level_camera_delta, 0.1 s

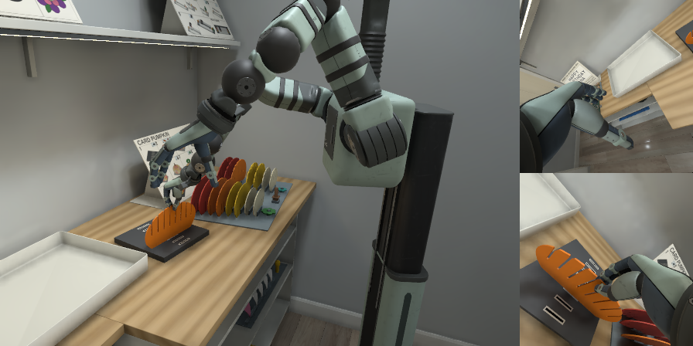R -255 478 1072, -7 100 5, -87 -9 49, 0, tips 13 33 104, 20 45 105, 7 45 105, -8 36 47. L -120 222 613, 0 100 0, 100 0 -2, 81, tips 13 10 103, 18 -89 104, 3 -89 105, -11 -90 102. Base. Camera 607, 1 31 95, 100 -4 0

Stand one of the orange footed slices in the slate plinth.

R500500501t500499500i500501500m500501500r500500500 L500500500500500500500 B500500500
